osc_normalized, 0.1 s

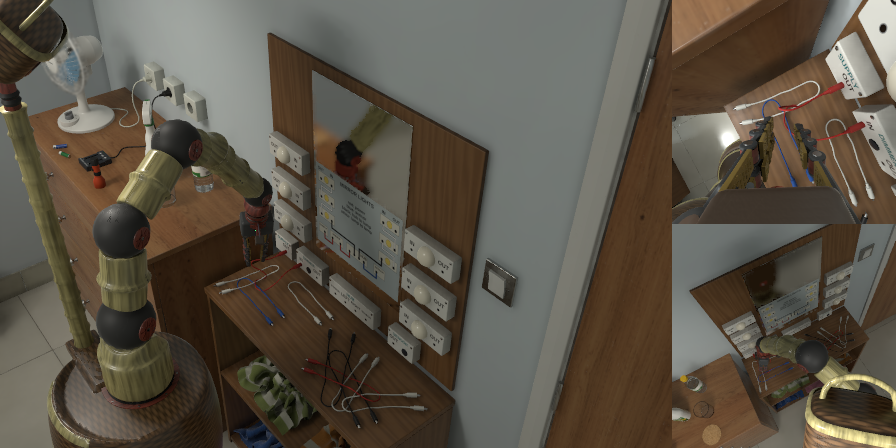R 532 282 133, 3 21 -98, 91 -42 -6, 30. Base. Camera -299 -1181 1513, 49 63 -60, 79 -62 0

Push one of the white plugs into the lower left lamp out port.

[-0.048, 0.048, 0.002, -0.025, -0.023, 0.223, 0.54, 0.000, 0.000, 0.000]
